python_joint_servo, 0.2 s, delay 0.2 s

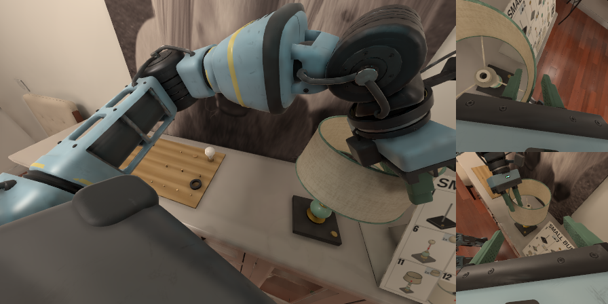R joints 99 59 -18 107 -63 95 -26, 406 -277 467, 36 75 -56, 93 -22 31, 110. L joints 125 20 -79 106 -84 64 32, 427 -88 313, 20 -60 -78, -88 -47 13, 36. Torso joints 458. Base. Head 35 41. Camera 150 49 503, 62 44 -65, 58 -82 0
right.servo_j([1.731, 1.031, -0.321, 1.863, -1.104, 1.654, -0.461])
right.gripper.move(0.110)
left.servo_j([2.185, 0.342, -1.378, 1.855, -1.474, 1.118, 0.564])
left.gripper.move(0.036)
torso.move(0.458)
base.move(0.000, 0.000, 0.000)
head.move(0.618, 0.711)

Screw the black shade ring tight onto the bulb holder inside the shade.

right.servo_j([1.732, 1.030, -0.322, 1.865, -1.104, 1.653, -0.459])
left.servo_j([2.274, 0.356, -1.305, 1.773, -1.354, 1.236, 0.552])
